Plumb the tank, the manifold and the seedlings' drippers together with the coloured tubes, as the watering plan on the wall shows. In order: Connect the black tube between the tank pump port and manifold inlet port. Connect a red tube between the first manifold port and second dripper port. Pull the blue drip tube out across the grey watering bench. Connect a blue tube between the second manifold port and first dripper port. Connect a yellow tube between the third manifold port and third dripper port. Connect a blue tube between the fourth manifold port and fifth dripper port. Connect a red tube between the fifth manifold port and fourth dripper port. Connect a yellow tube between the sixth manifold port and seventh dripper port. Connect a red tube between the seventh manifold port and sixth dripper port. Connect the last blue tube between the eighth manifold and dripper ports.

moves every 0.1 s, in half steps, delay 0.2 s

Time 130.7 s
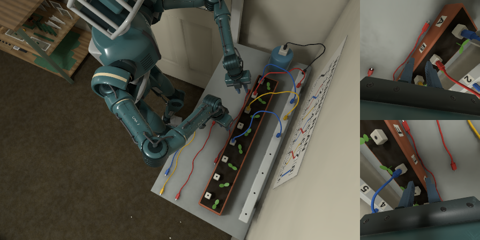C566 R515775354524596488429526565027e450700307 L540781404530595487594469488026e509706480

R523526551479496513500e571504579 L547516591526506494500e501488525
R525524551479496513500e563508582 L548516593526506494500
R523526551477498512500 L547516591525506492500
R523526551477498512500 L547516591525506492500
R525526551478496511500 L548516593525506492500
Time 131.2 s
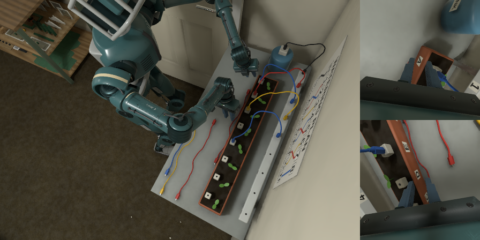C566 R522784369513593466423531556027e475704333 L555787432537592509590467472026e509704490

R525526551478496511500 L548516593525506492500e498500522
R523524551479496513500 L546516589523506493500e499500518
R522522549480496510500 L546514583523506493500
R518520540484498509500 L536512569519506494500
R511514528488498507500 L525506551513504495500
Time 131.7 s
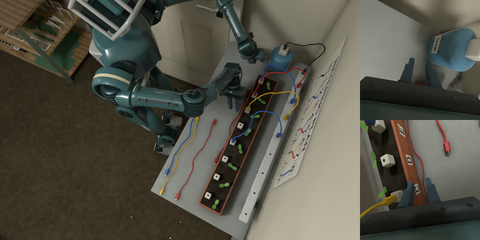C566 R529790382504586450418532548027e483710355 L567791454544586525586468460026e508705495

R507506517493498503500 L516502528507502497500
hold
L500500500
hold
hold
